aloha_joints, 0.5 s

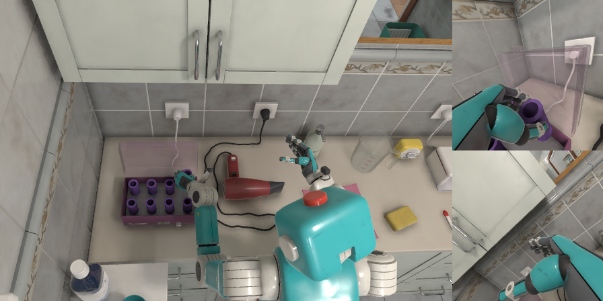R joints 38 -13 -22 142 2 -86 102, 326 24 469, 42 90 13, 91 -42 -9, 63, tips 10 -8 81, 14 69 82, 3 70 83, -8 70 80, -19 69 68. L joints 16 14 3 93 -18 -56 84, 435 273 157, 66 -13 -74, -34 -93 -14, 27, tips 11 -10 82, 13 -47 83, 2 -47 83, -8 -42 80, -19 -43 72. Torso joints 509. Camera -184 269 1232, 55 -10 -83, -6 -99 8
[0.287, 0.240, 0.058, 1.623, -0.309, -0.976, 1.468, 0.42, 0.011, -0.010, 0.082, 0.013, -0.047, 0.083, 0.002, -0.047, 0.083, -0.008, -0.042, 0.080, -0.019, -0.043, 0.072, 0.663, -0.229, -0.392, 2.470, 0.035, -1.509, 1.773, 1.00, 0.010, -0.008, 0.081, 0.014, 0.069, 0.082, 0.003, 0.070, 0.083, -0.008, 0.070, 0.080, -0.019, 0.069, 0.068, 0.509]

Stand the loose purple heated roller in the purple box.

[0.329, 0.231, 0.035, 1.499, -0.319, -0.994, 1.442, 0.19, 0.011, -0.028, 0.078, 0.013, -0.038, 0.081, 0.003, -0.043, 0.081, -0.008, -0.040, 0.079, -0.019, -0.043, 0.072, 0.663, -0.228, -0.392, 2.469, 0.035, -1.508, 1.773, 1.00, 0.010, -0.008, 0.081, 0.014, 0.069, 0.082, 0.003, 0.070, 0.083, -0.008, 0.070, 0.080, -0.019, 0.069, 0.068, 0.509]
